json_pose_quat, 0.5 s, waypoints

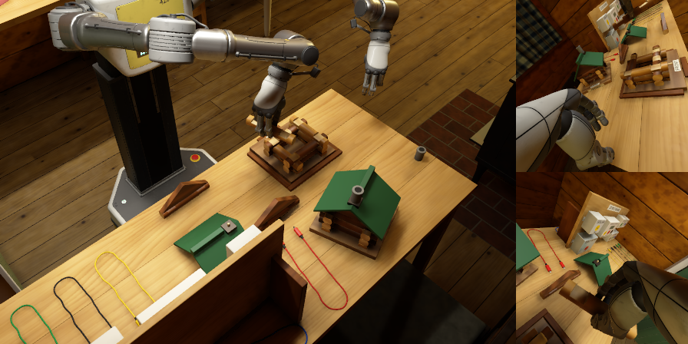R 569 67 209, 0 0 -100, 27 -96 0, 20, tips 15 31 134, 26 67 136, 7 68 135, -11 46 60. L 583 482 141, 0 0 -100, -67 75 0, 37, tips 14 -24 134, 26 -77 136, 7 -77 135, -11 -44 71. Base. Camera 1281 -606 1194, -48 42 -77, 66 75 0
{"right": {"position": [0.569, 0.067, 0.209], "rotation": [0.001, 0.991, 0.136, -0.001], "gripper": 0.020, "thumb": [0.015, 0.031, 0.134], "index": [0.026, 0.067, 0.136], "middle": [0.007, 0.068, 0.135], "ring": [-0.011, 0.046, 0.060]}, "left": {"position": [0.583, 0.482, 0.141], "rotation": [0.001, -0.356, 0.934, 0.001], "gripper": 0.037, "thumb": [0.014, -0.024, 0.134], "index": [0.026, -0.077, 0.136], "middle": [0.007, -0.077, 0.135], "ring": [-0.011, -0.044, 0.071]}, "base": [0.000, 0.000, 0.000]}

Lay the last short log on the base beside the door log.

{"right": {"position": [0.557, 0.135, 0.118], "rotation": [-0.003, 1.000, 0.010, -0.002], "gripper": 0.005, "thumb": [0.017, 0.059, 0.124], "index": [0.023, 0.052, 0.131], "middle": [0.006, 0.056, 0.129], "ring": [-0.011, 0.045, 0.061]}, "left": {"middle": [0.007, -0.078, 0.135]}}
